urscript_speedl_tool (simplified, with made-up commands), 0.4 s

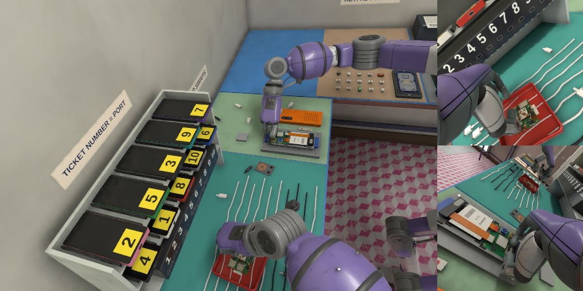R 90 694 703, -1 100 -2, -32 -2 -95, 6, tips 18 32 106, 18 61 108, 6 44 63, -10 42 56. L -50 657 282, 0 100 0, 89 0 -46, 12, tips 18 -28 107, 18 -66 108, 6 -44 74, -10 -40 66. Base. Camera 719, -11 71 69, 99 15 0

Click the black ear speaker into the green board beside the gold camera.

right: speedl(in_tool([0.000, 0.000, -0.002, 0.00, 0.00, 0.00]), a=5)
right: rq_move(242)
right: set_thumb([0.001, -0.014, 0.008])
right: set_index([-0.003, 0.018, 0.008])
right: set_middle([0.000, 0.000, 0.000])
right: set_ring([0.000, 0.000, 0.000])
left: speedl(in_tool([0.000, 0.000, 0.000, 0.00, 0.00, 0.00]), a=5)
left: rq_move(223)
left: set_thumb([0.000, 0.000, 0.000])
left: set_index([0.000, 0.000, 0.000])
left: set_middle([0.000, 0.000, 0.000])
left: set_ring([0.000, 0.000, 0.000])
set_base([0.000, 0.000, 0.000])
